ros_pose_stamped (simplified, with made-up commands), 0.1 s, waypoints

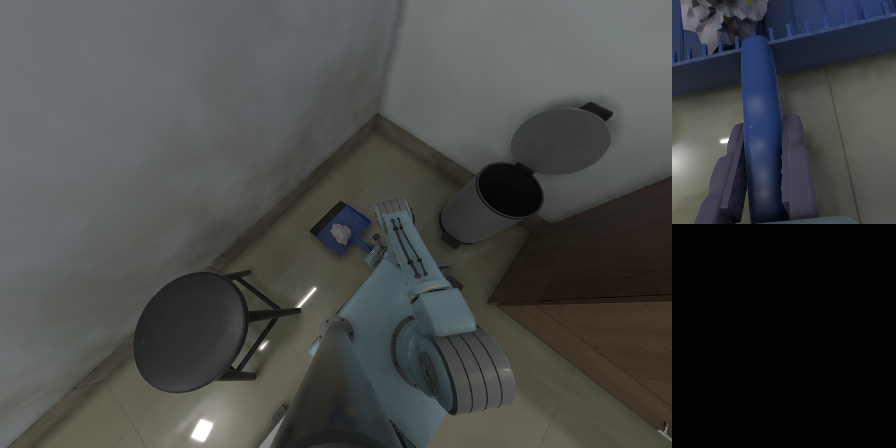R 305 304 43, 1 78 -62, 100 -1 1, 21. Camera -18 222 1096, 27 24 -93, 67 -74 0
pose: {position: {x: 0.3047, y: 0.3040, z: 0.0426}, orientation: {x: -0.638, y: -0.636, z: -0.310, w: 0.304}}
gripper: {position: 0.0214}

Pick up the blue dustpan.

pose: {position: {x: 0.3046, y: 0.3049, z: 0.0701}, orientation: {x: -0.636, y: -0.635, z: -0.314, w: 0.306}}
gripper: {position: 0.0000}
